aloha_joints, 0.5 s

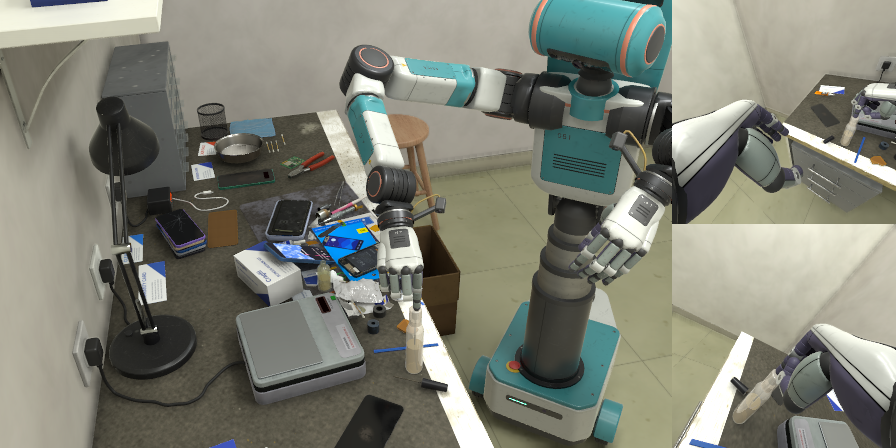R joints -55 135 52 97 83 -15 34, 674 -135 154, 23 25 -94, 83 46 32, 0, tips 22 45 80, 18 50 119, 6 36 87, -9 32 78, -19 32 71. L joints 93 53 -61 117 72 -74 77, 564 106 268, 5 -50 -87, -100 -8 -1, 50, tips 15 -15 122, 21 -80 123, 4 -80 123, -12 -81 120, -28 -82 106. Torso joints 261. Camera 1483 225 909, -70 -45 -55, -51 86 -5
[1.621, 0.924, -1.058, 2.034, 1.250, -1.293, 1.341, 0.54, 0.015, -0.015, 0.122, 0.021, -0.080, 0.123, 0.004, -0.080, 0.123, -0.012, -0.081, 0.120, -0.028, -0.082, 0.106, -0.958, 2.351, 0.902, 1.686, 1.450, -0.265, 0.589, 0.00, 0.022, 0.045, 0.080, 0.018, 0.050, 0.119, 0.006, 0.036, 0.087, -0.009, 0.032, 0.078, -0.019, 0.032, 0.071, 0.261]

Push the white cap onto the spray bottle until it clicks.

[1.621, 0.920, -1.058, 2.029, 1.250, -1.292, 1.338, 0.54, 0.015, -0.015, 0.122, 0.021, -0.081, 0.123, 0.004, -0.080, 0.123, -0.012, -0.080, 0.120, -0.028, -0.082, 0.106, -0.967, 2.354, 0.900, 1.681, 1.431, -0.259, 0.607, 0.00, 0.021, 0.045, 0.080, 0.017, 0.050, 0.119, 0.007, 0.036, 0.087, -0.009, 0.032, 0.078, -0.020, 0.032, 0.071, 0.261]
